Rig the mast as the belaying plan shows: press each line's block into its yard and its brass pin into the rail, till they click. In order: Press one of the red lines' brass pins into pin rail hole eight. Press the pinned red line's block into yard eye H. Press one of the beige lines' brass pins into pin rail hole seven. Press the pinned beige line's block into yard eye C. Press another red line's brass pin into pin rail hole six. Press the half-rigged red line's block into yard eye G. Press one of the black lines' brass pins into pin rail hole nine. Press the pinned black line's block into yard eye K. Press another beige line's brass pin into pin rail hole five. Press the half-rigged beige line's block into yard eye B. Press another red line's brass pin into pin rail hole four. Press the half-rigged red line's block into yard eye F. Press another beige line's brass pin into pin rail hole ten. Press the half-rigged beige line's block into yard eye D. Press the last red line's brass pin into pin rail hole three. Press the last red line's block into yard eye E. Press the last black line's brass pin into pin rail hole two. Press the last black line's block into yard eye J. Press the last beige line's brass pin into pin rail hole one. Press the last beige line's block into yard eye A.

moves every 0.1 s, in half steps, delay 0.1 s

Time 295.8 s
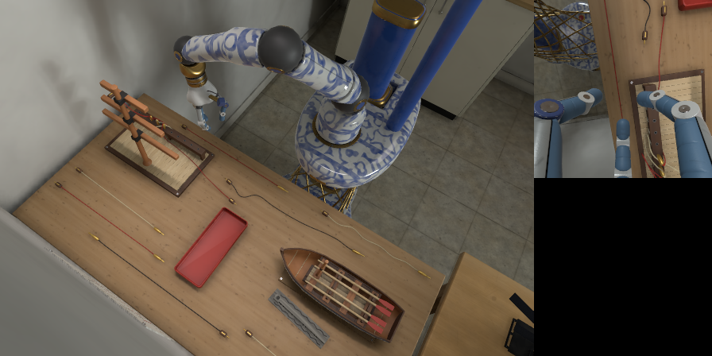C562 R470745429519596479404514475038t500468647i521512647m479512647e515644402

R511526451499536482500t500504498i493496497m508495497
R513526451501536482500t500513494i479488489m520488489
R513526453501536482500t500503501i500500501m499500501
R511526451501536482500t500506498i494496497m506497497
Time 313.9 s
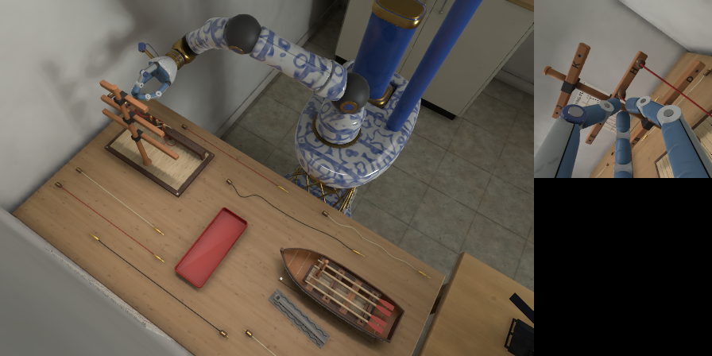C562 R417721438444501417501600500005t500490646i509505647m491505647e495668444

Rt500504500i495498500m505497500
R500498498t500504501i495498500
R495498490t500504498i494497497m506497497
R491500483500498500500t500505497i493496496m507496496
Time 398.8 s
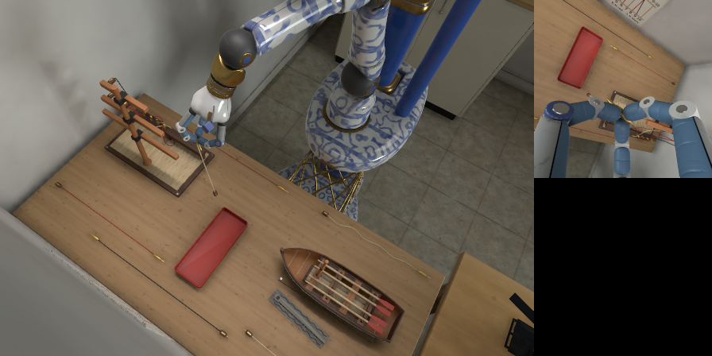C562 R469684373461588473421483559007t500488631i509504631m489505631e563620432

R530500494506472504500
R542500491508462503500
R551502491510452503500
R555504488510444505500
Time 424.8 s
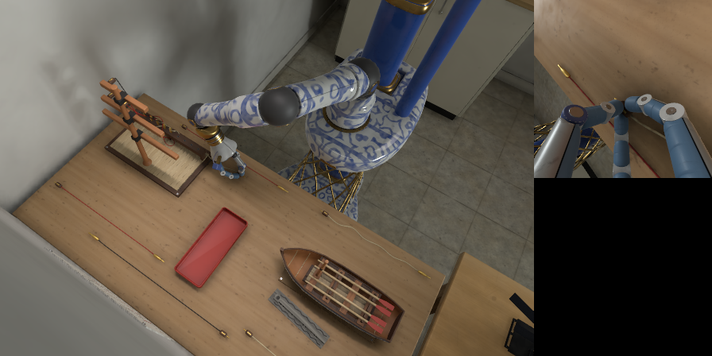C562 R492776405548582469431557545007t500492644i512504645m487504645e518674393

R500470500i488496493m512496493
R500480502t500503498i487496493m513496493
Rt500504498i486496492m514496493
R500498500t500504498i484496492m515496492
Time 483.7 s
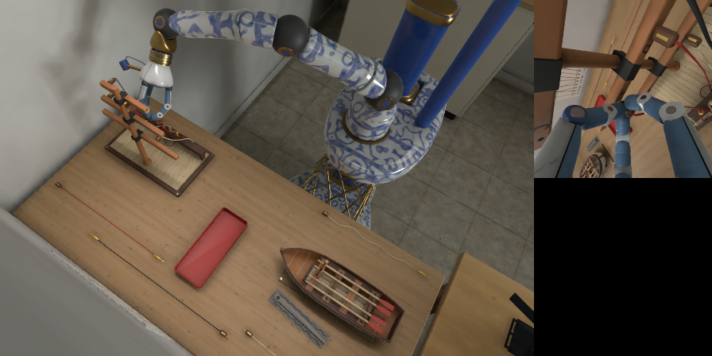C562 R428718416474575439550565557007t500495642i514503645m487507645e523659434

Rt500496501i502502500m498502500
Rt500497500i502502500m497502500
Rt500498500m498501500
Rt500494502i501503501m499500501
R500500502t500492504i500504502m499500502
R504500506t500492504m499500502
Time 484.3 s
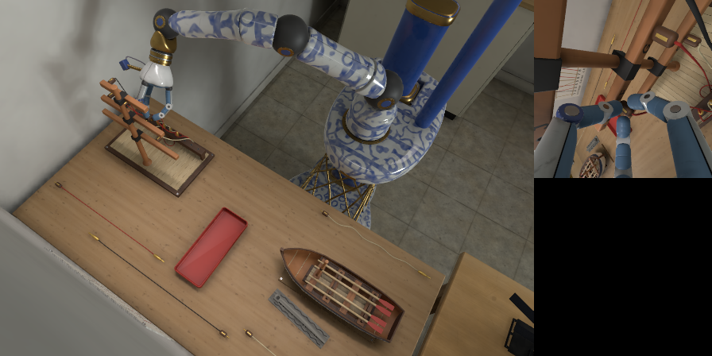C562 R428718416474575439550565557016t500488643i517506645m485509645e523659434

R509500511t500495502i500502501m499500501
R513500519498500502500t500497501
R516500527494500506500i501501500
R518502527487500513500
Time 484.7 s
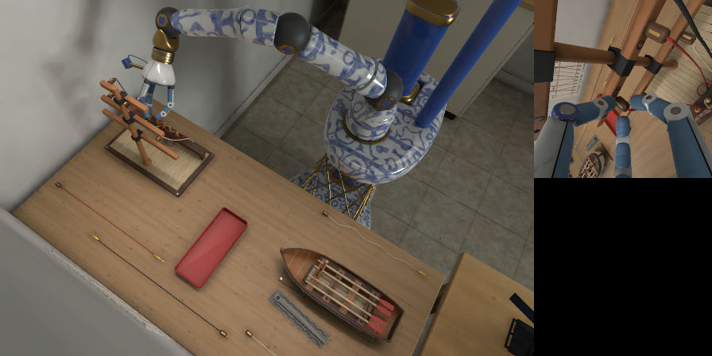C562 R430718419473574438550566557022t500481646i517509647m484509646e525656436

R520506523475502522500t500499500m499501500
R517510521466504530500
R515512519460504537500
R513514517458504539500
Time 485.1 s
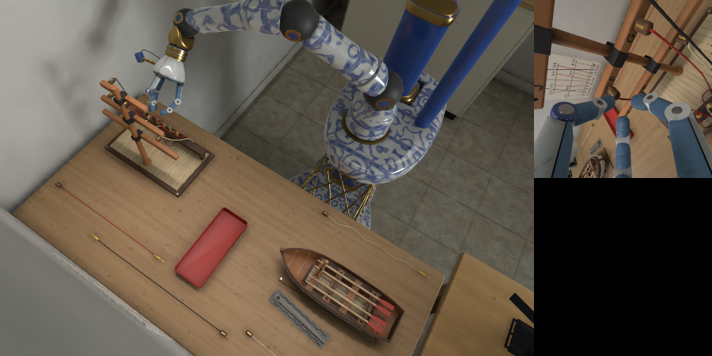C562 R434719423460555426537583542024t500480646i518510647m483510646e528652444

R511514515456504539500t500502500i497499500m502499500
R509512511458504539500t500504500i495498500m504498500
R507510508462506535500t500504500i495497500
R502506502472506528500t500504500i495497500m504497500
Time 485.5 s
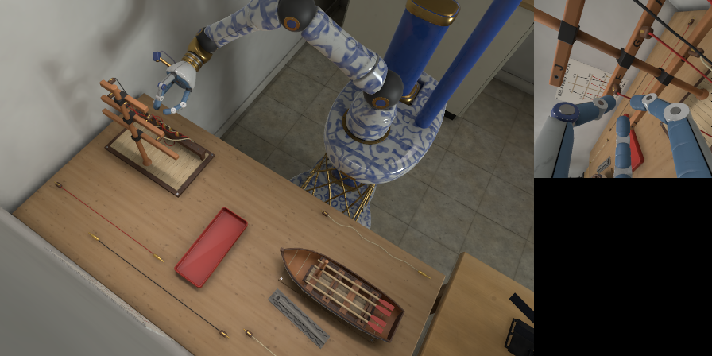C562 R435720426447518417513598513019t500483646i515509647m485509647e527658456

R498502498479504519500t500504500i495497499m504497500e485530513
Rt500504500i495497499m504497500
R500502498496500502500t500504500i495497500m504498500
Rt500504500i496498500m505498500
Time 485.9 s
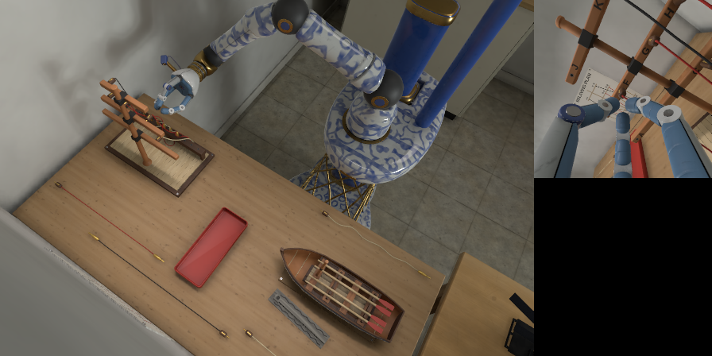C562 R435721425444501417502600501007t500488646i509505646m489506647e525662457

Rt500504500i496498500m505498500
R500500496t500504500i496498500m505497500
R495500490t500505500
R491498481t500504498i493496496m507496496
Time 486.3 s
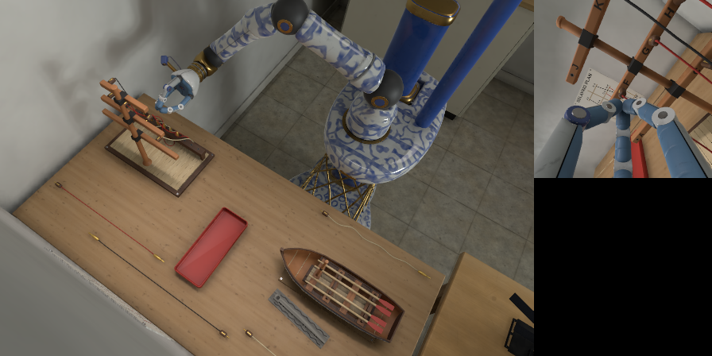C562 R435721425444501417502600500000t500492647i506504648m493504648e524663457

R488500477t500505498i493496496m507496496
R486500475500498500500i493496496m507496496
R486500477t500505498
R487498479
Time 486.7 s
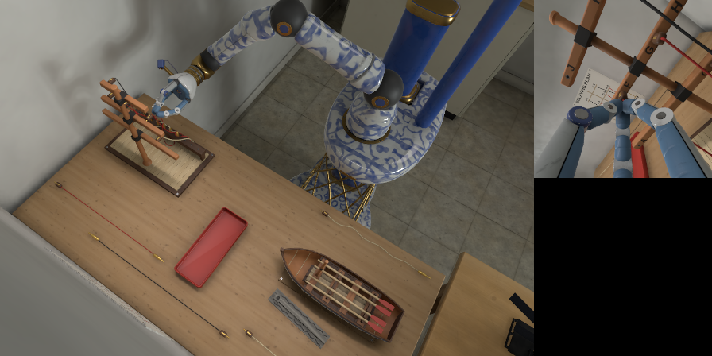C562 R433721420445501416501600500000t500492647i506503648m494504648e523664455

R489498481t500517490i478487484m522487484
R486498475t500529479i466480467m535480466
R484498471t500534472i460477455m542477454
R482496473
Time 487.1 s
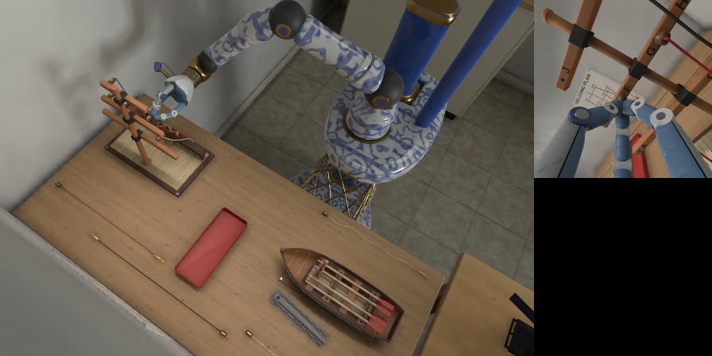C562 R432721419445501417502600500000t500494647i504503646m493503647e523664454

Ri462477457
hold
Rm541477454
hold
hold
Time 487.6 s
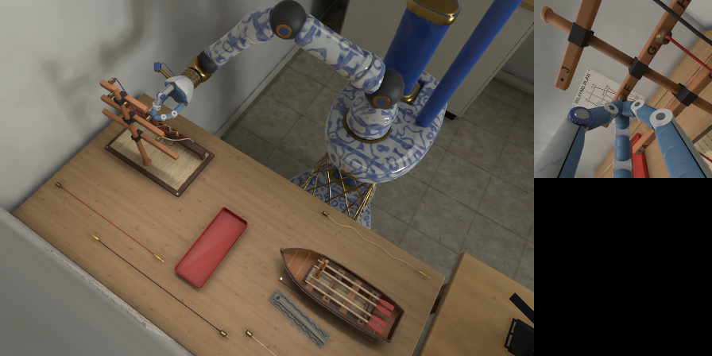C562 R432721419445502416502600501000t500494646i503503646m493503647e523664454

hold
R482498475t500533473i462477458m541477455
R485498479t500525482i470482472m533482469
R489498485t500507494i490493491m513493489
R495498492t500494500i507503500m497503499
R504496506t500493501i509505502m495504500
R513498521i510505503
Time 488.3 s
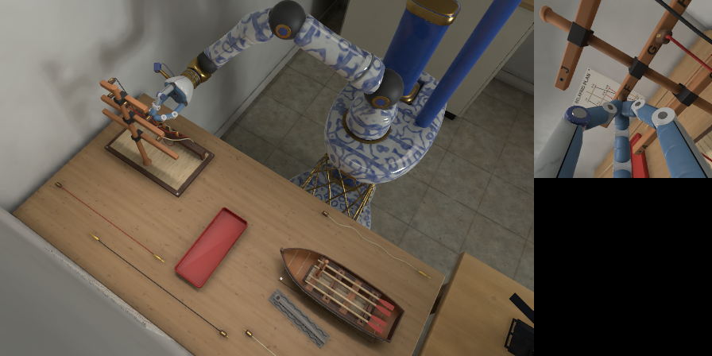C562 R432721418445501416502600500001t500490646i505504644m492504646e523664455

R525498538
R533498548502500500500t500499500i502501500
R538500556504498502500
R540500559508496501500
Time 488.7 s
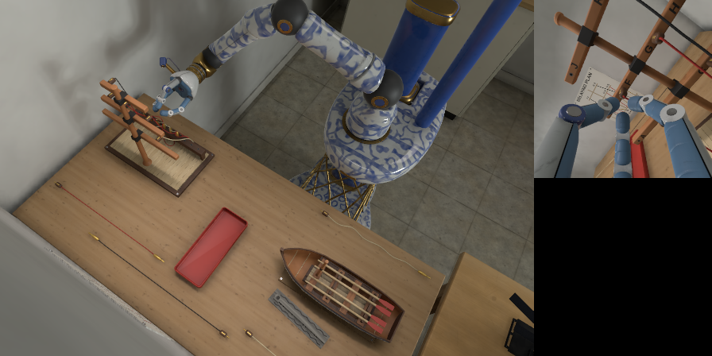C562 R437721426445502417502600501012t500486647i513508647m488506647e526661459

R548498553516492501500
R556496534524488502500
R563496506530484504500
R569496477534482504500
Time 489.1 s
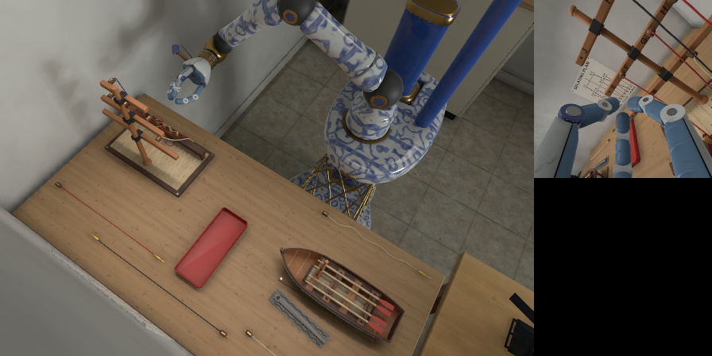C562 R448720436450512414499599514012t500486647i513507646m488507647e531654460

R577494449538478503500
R580494431538476503500
R581494422538472503500
R583494420538470503500
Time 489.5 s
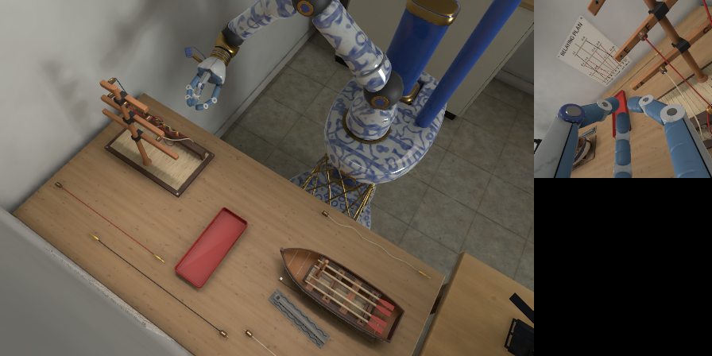C562 R464720426462533414492592539012t500486647i513507646m488507647e540640450

R583494420538470503500
R585494420536470504500
R583494420534468502500
R583494420532466502500
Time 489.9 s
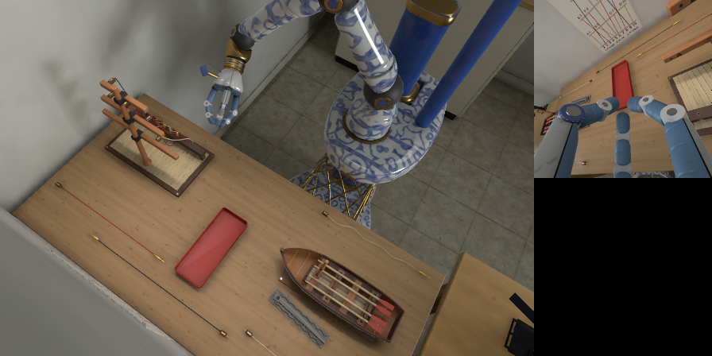C562 R482720410477554419480579558012t500486647i513507646m488507647e553629439

R583494420532466502500
R583494420530466500500
R583494422530464498500
R581496422528462498500
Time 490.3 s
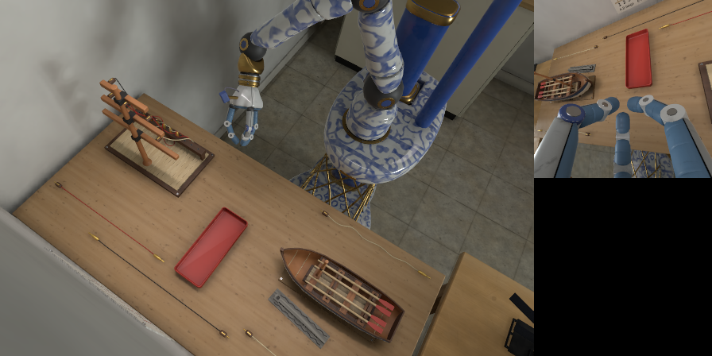C562 R500719394495571430463564567012t500486647i513507646m488507647e567622431

R579496423526464498500
R581494422524464496500
R581494422524462494500
R581496422522460495500
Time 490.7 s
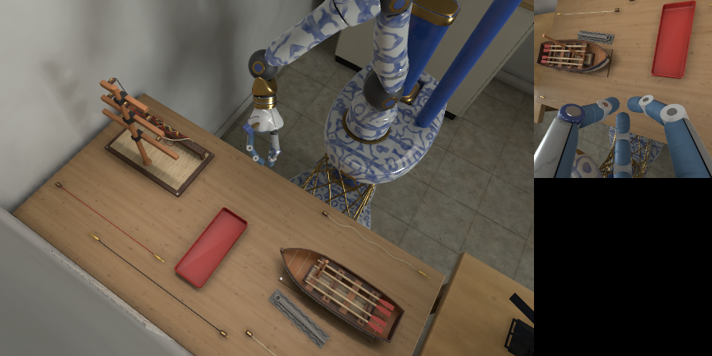C562 R517718378513583445446552566012t500486647i513507646m488507647e575620427

R581496422522460495500
R581496424520462493500
R574496431517466491500
R560498442513470491500
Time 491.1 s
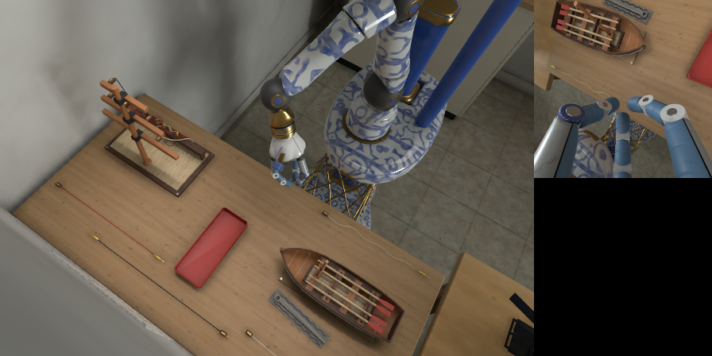C562 R535718363529589465431545557012t500486647i513507646m488507647e575620421

R545498457510478493500
R528498474506486496500
R515500487
R504500496
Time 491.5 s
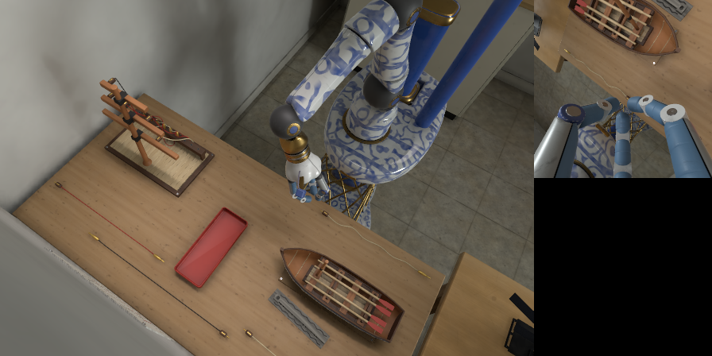C562 R543718355537590476425544549012t500486647i513507646m488507647e574622417

hold
hold
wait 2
B500495500
B500485500
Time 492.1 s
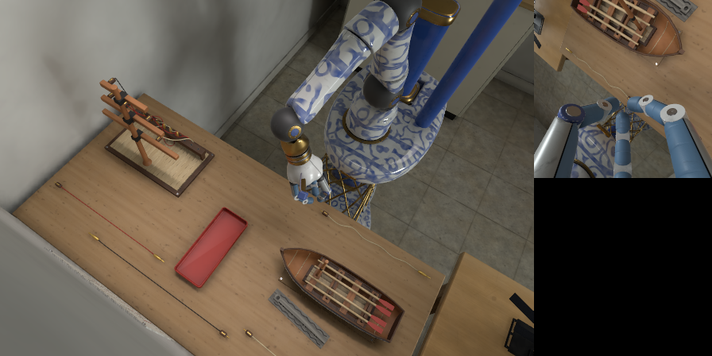C562 R543718355537590476425544549012t500486647i513507646m488507647e574622417

B500474500
B500465500
B500458500
B500452500
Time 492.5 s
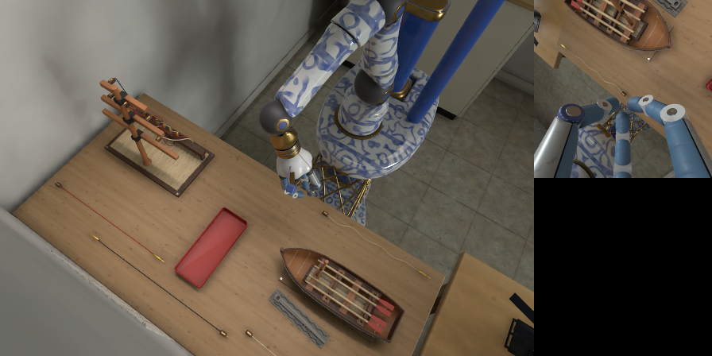C562 R535718360537590476425544549012t500486647i513507646m488507647e566622422

B500448500
B500446500
B500446501
B500450501
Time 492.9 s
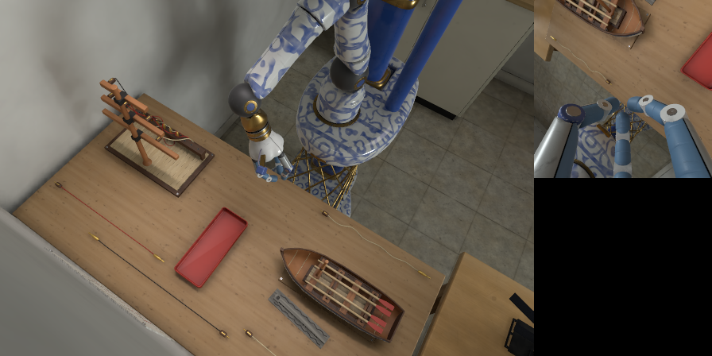C562 R515718373537590476425544549012t500486647i513507646m488507647e543622437

B500455500
B500461500
B500469500
B500479500
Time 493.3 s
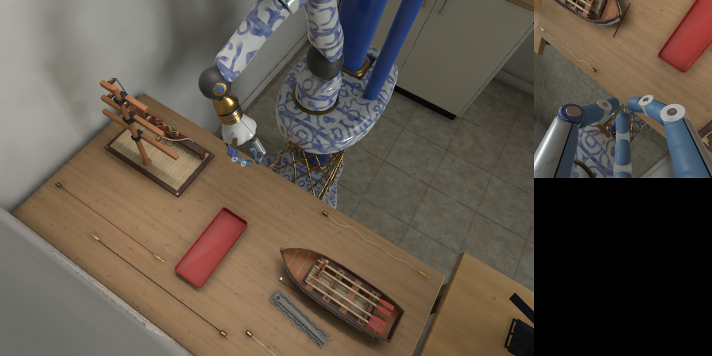C562 R500718384537590476425545549012t500486647i513507646m488507647e529622446

B500490500
hold
hold
hold
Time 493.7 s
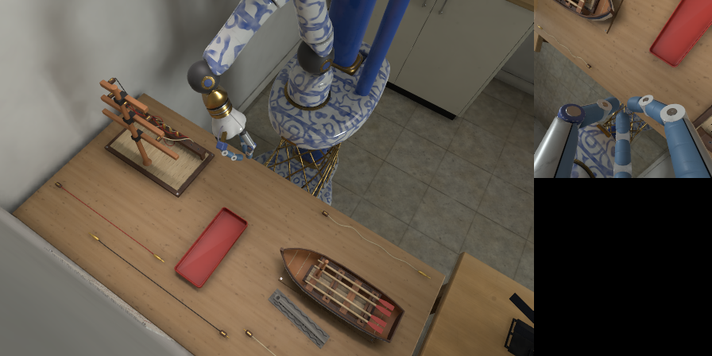C562 R497718386537590476425544549012t500486647i513507646m488507647e527622448

hold
hold
hold
Rt500499501i501500501m499501501
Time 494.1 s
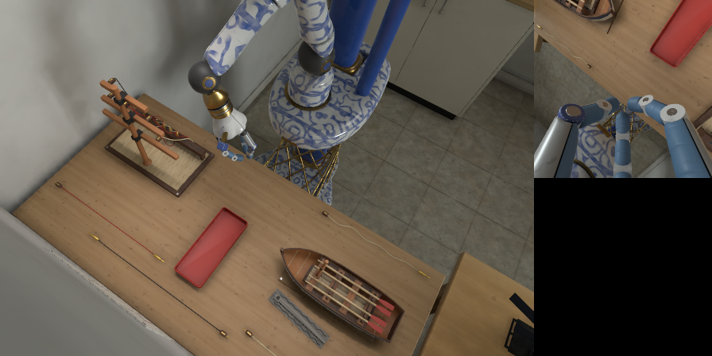C562 R497718386537590476425544549012t500486647i513507646m488507647e527622448

Rt500486504i511506504m488507504
Rt500463506i531518506m468519506
Rt500449503i548528502m452528502
Rt500452496i546527496m454527495
Rt500466493m470517493
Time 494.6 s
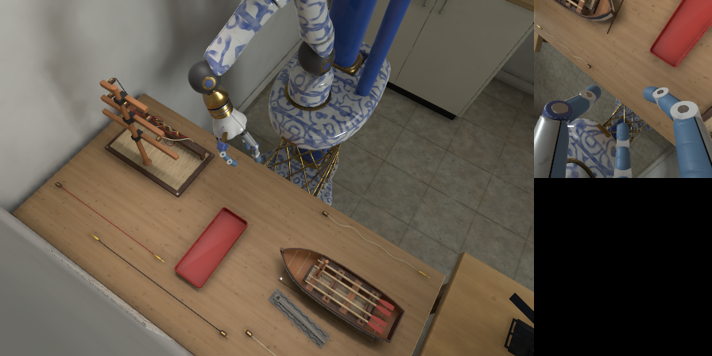C562 R497718386537590476425544549099t500442653i550529653m451529653e527622448

Ri514508495
hold
hold
Rt500501500
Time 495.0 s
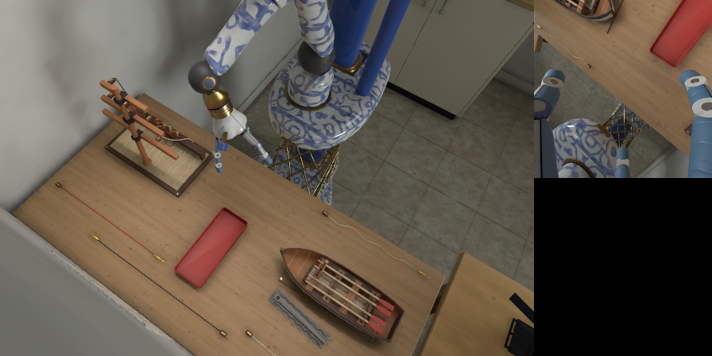C562 R497718386537590476425544549142t500417647i570541647m430540647e527622448

R502500500t500508500i497498500m503498500
R510504495t500513500i492495500m508495500
R523508490t500512500i490494500m510494500
R539514481t500509500i491495500m510495500
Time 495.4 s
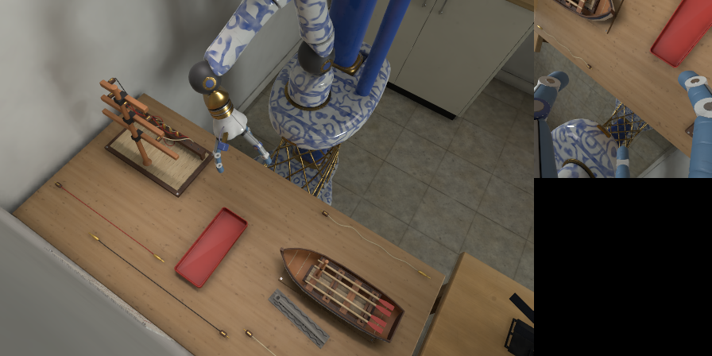C562 R498718385537590476425544549131t500428647i564537647m436537647e527621448

R555520476t500506500i491495500m509495500
R566524470t500504500i491495500m510495500
R574526467t500504500i491495500m509495500
R580528465t500506500i491495500m509494500
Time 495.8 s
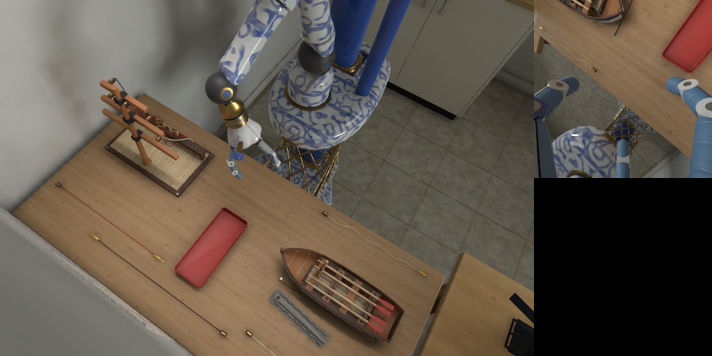C562 R510723380537590476425544549108t500436647i553531647m448530647e530621446

R580530465t500507500i491495500m510494500
R580530465t500508500i491495500m510494500
R578528465t500508500i490494498m510494496
R580528465t500508500i490494494m510494492
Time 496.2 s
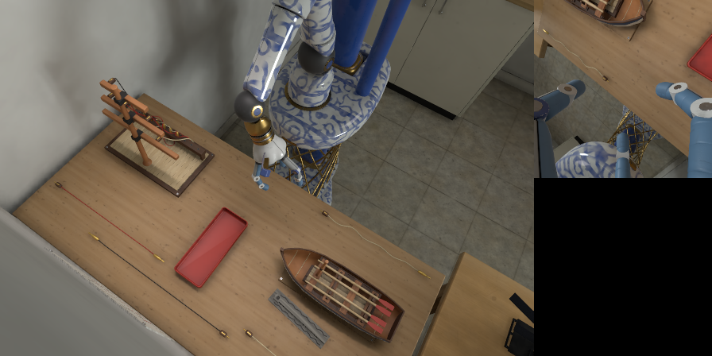C562 R527729372537590476425544549085t500445647i542525647m459523647e532621443

R578526463t500508500i490494490m511494488
R580528465t500509498i489494488m510494490
R578528465t500511492i491495491m509495493
R578528465t500512489i491495496m509495498
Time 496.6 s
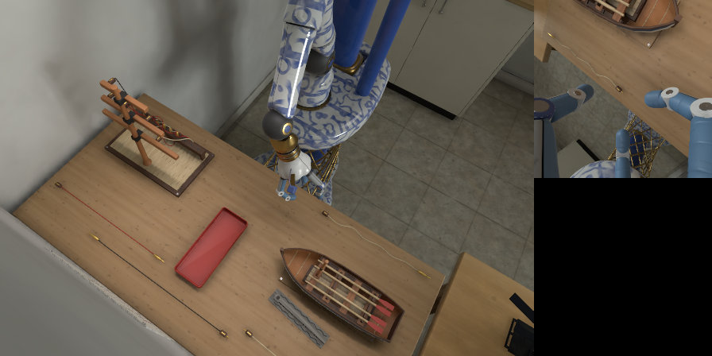C562 R543735364537590476425544549056t500456646i528516635m473515634e534623436

R578528465t500512489i492495499m505497499
R580528465t500510493i495497500m505497500
R578528465t500508497i495497500m505497500
R578528465t500506499m504498500
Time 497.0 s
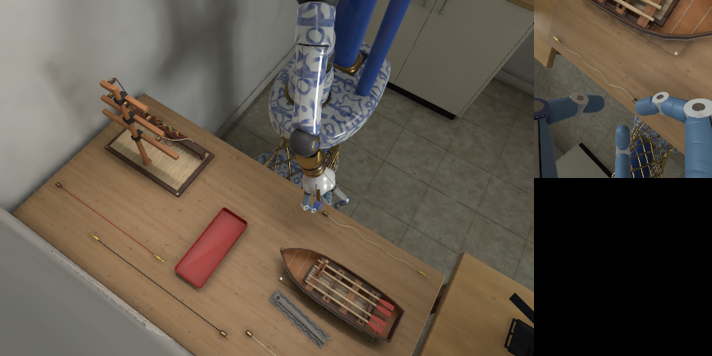C562 R560741357537590476425544549034t500471633i520511633m480511633e536627427

R578528465t500505500
R578526465t500504500
R580528465t500502499i499499499m501499499
R578528465t500505497i494496496m506497496
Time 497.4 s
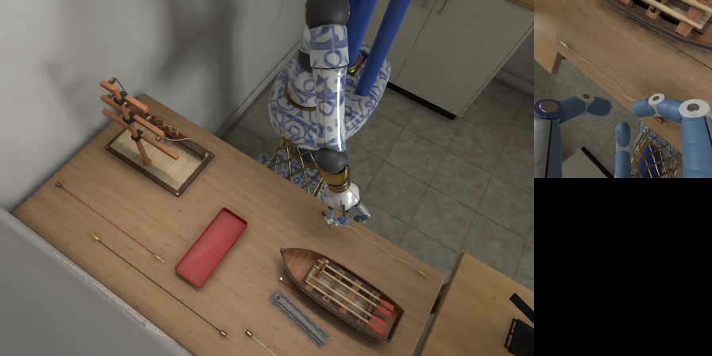C562 R577747349537590476425544549025t500477633i517510633m483510633e542632417

R580530465500500498500t500503500i499500500m500500499
R578528465t500503499i496498498m503498498
R580528465t500501501i503502501m497502502
R578528465i502501501
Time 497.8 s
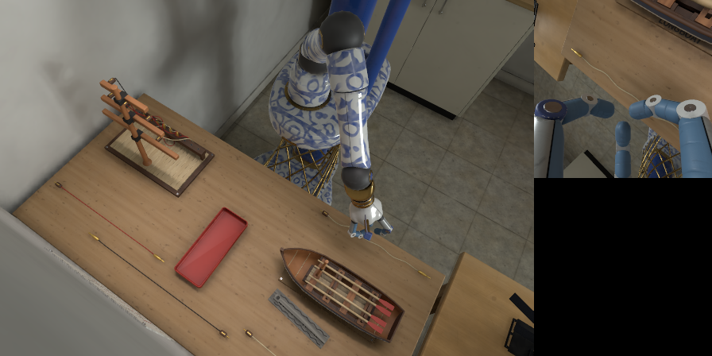C562 R593754342537590476425544549018t500481631i514508631m486508631e552639408

R578528465t500500501
R578528463
R578528465
R578528465
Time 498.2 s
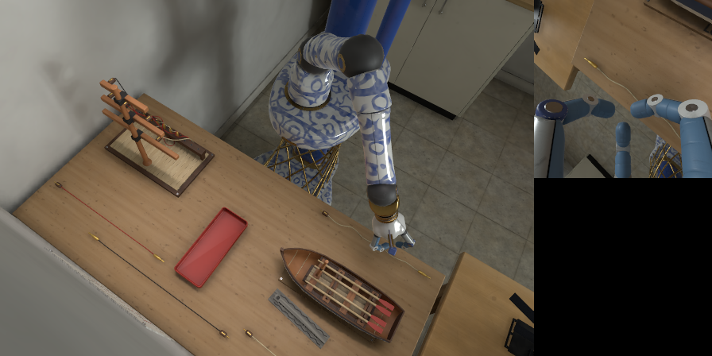C562 R610760334537590476425544549022t500481632i516509632m484510632e564647401

R576528467
R566524470
R553518476
R537512484
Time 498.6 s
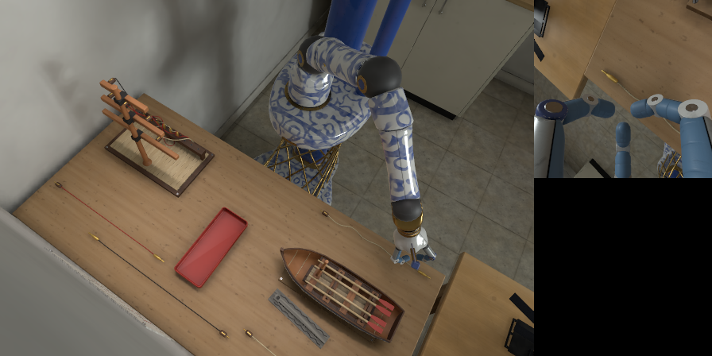C562 R625766328537590476425544549022t500481632i516509632m484510632e576657398

R523508488
hold
R502500498
hold
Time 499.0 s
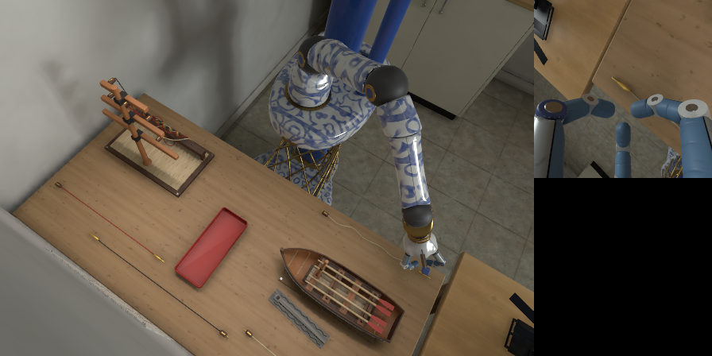C562 R629767325537590476425544549022t500481632i516509632m484510632e578659397

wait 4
R498498500
hold
hold
hold
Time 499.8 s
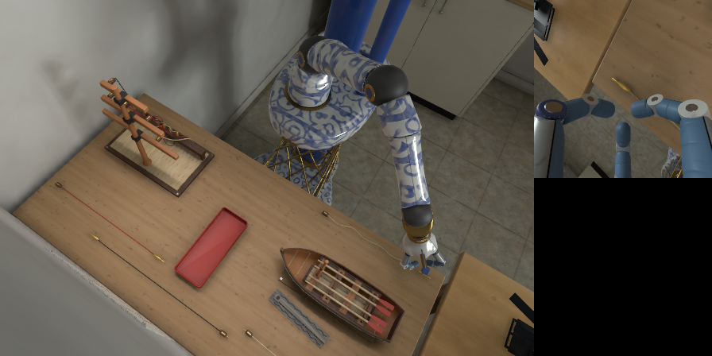C562 R629767325537589476425545549022t500481632i516509632m484510632e578659397

R504512496
R509526491500502500500
R519544487
R525556484500502500500
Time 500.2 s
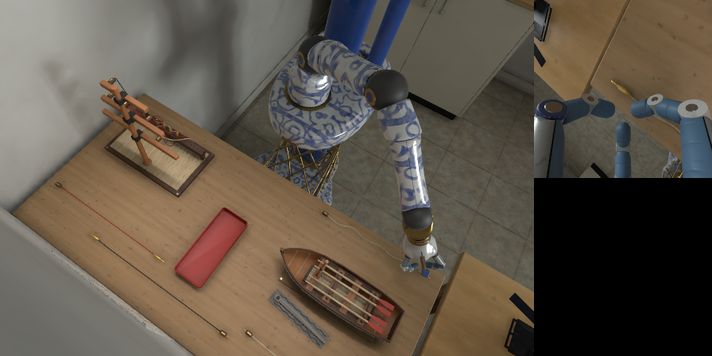C562 R631772324537590476425544549022t500481632i516509632m484510632e580664395

R525556484500502500500
R521548487500502500500
R515536491
R510526493
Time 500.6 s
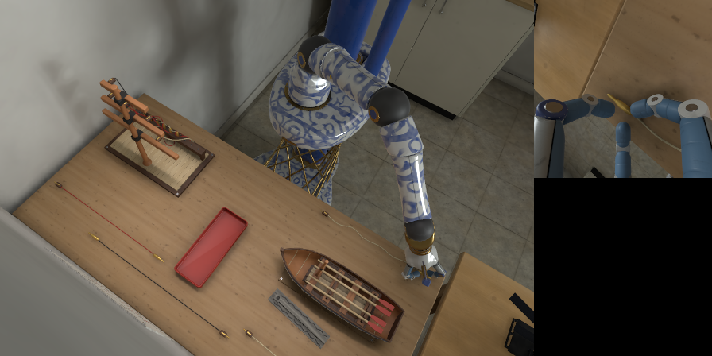C562 R636782321537590476426544550022t500481632i516509632m484510632e584673393

R504514498
R502510500
Ri501501501
hold
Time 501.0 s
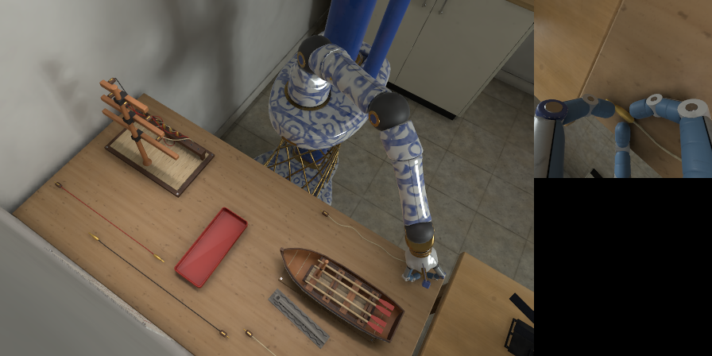C562 R636784321537590475426544550020t500481632i516508631m484508631e585676392

Ri501502502m499501502
Ri502503502
Rt500503500i499501502m501500502
R500508500t500505500i497499502m503499502
R500510500t500505500m503499501
Rt500504500i496499501m504499501
Rt500504500i496500501m504499501
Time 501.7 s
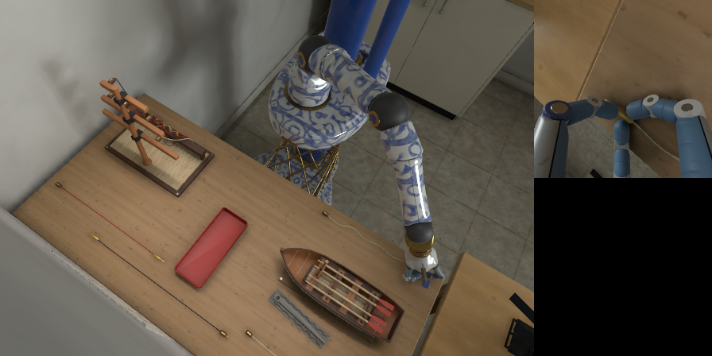C562 R636784320537590475426544550012t500486632i512505631m488506631e585676392

Rt500499500i496500501m504499501
Ri496499501m499502501
Rt500501499i499501500m501501500
Rt500504498i497501498m504500498
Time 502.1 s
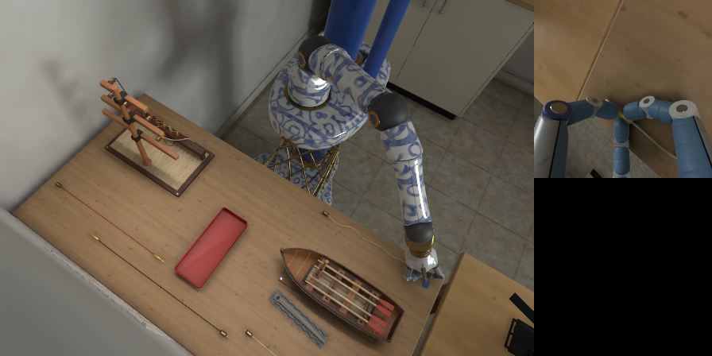C562 R636784320537590475426544550009t500486632i509504632m489504632e585677392

Rt500505498i498501498
hold
Rt500502499i497500498
Rt500502500i496499498m504499498
R500504500
R500500500
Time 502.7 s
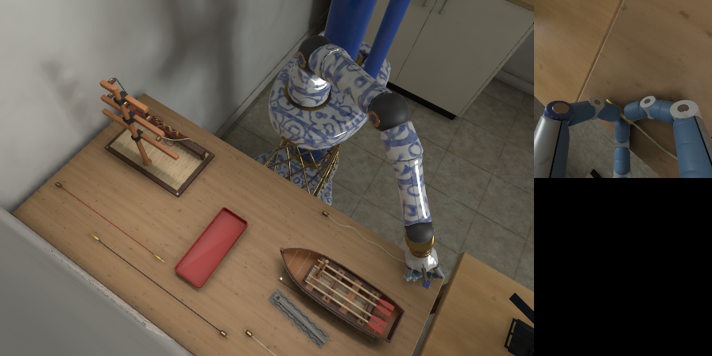C562 R637784320537590475426544550007t500488631i510504631m490505631e585677392

R500492500
R498482500i495498497m505498497
R498468500
R498462500t500500501i495499497m504498497e492474507
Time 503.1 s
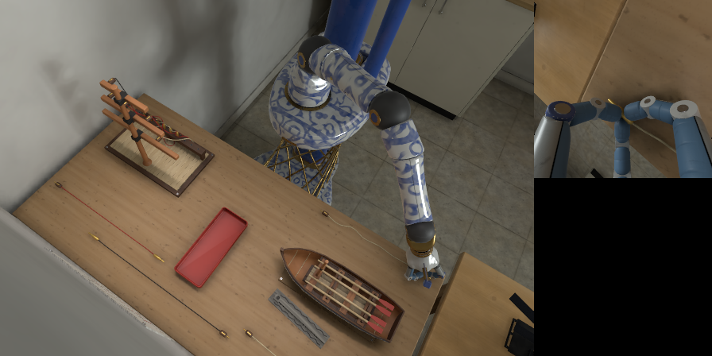C562 R636781320537590475426544550006t500489631i510504632m490505632e585674393

R500464502t500499501i496500498m503499498e492476507
R500474502
R500486500m504500498
hold
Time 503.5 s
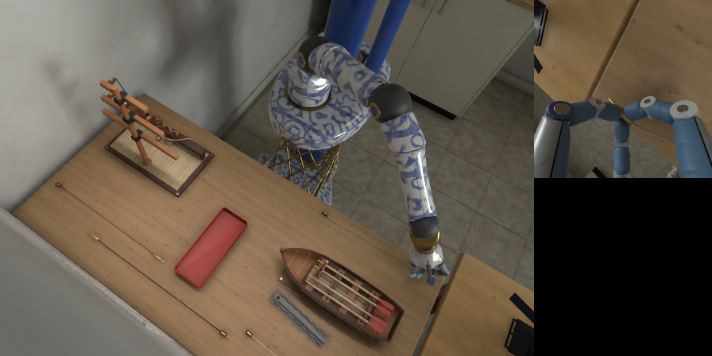C562 R637775321537590475426544550007t500489632i510505632m490505632e584670394

hold
hold
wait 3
R502500502
hold
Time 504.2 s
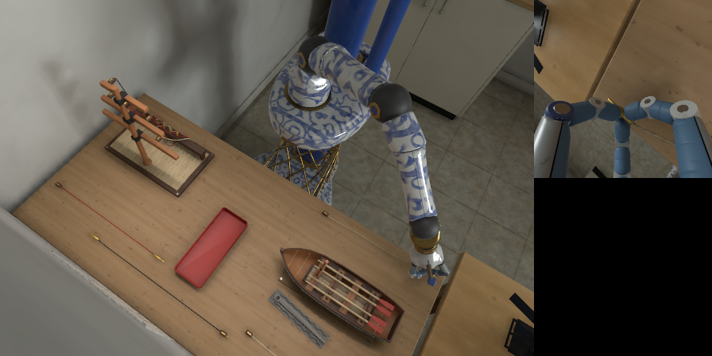C562 R636775320537590475426544550007t500488632i510505632m490505632e584670394

hold
hold
R494490502i495500497
R488476507498500502500m505499497
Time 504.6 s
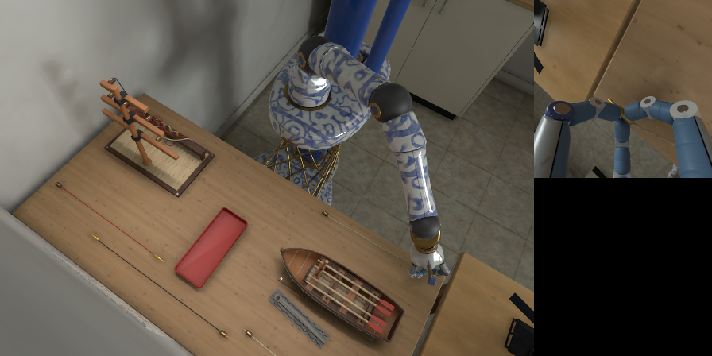C562 R636775321537590475426544550007t500488632i510505632m490505632e584670394

R479458513496502504500
R471444522496502504500
R464428526496502504500
R456418529494502506500t500501500i494499496
